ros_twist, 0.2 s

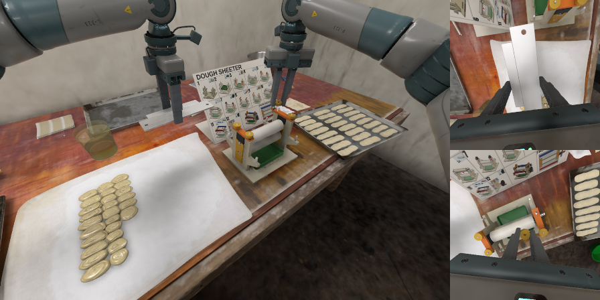R 705 -184 228, -1 1 -100, 7 -100 -1, 24. L 615 159 239, 2 7 -100, -81 -59 -6, 73. Base. Head 0 42. Camera 140 0 517, 74 0 -67, 0 -100 0

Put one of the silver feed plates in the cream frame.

right_twist: {linear: {x: 0.125, y: -0.052, z: -0.063}, angular: {x: 0.00, y: 0.00, z: 0.00}}
right_gripper: {position: 0.000}
left_twist: {linear: {x: 0.000, y: 0.000, z: 0.000}, angular: {x: 0.00, y: 0.00, z: 0.00}}
left_gripper: {position: 0.064}
cmd_vel: {linear: {x: 0.000, y: 0.000}, angular: {z: 0.00}}
head: {pan: 0.00, tilt: 0.00}
